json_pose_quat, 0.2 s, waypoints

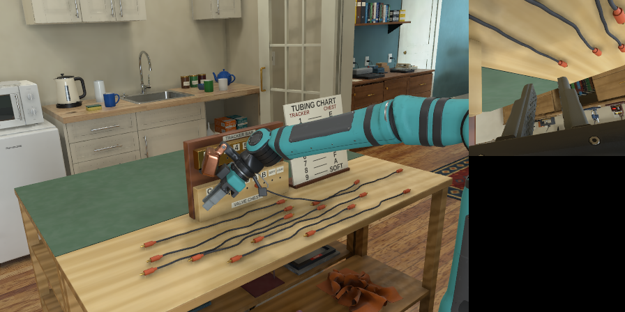R 551 -410 106, 74 -6 -67, 7 100 -1, 26. Base. Camera 610 638 568, -13 -95 -30, -99 14 -4
{"arm": {"position": [0.551, -0.410, 0.106], "rotation": [0.403, 0.031, 0.914, -0.018], "gripper": 0.026}, "base": [0.000, 0.000, 0.000]}

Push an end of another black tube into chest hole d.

{"arm": {"position": [0.615, -0.367, 0.096], "rotation": [0.405, -0.102, 0.907, 0.046]}, "base": [0.000, -0.001, 0.000]}
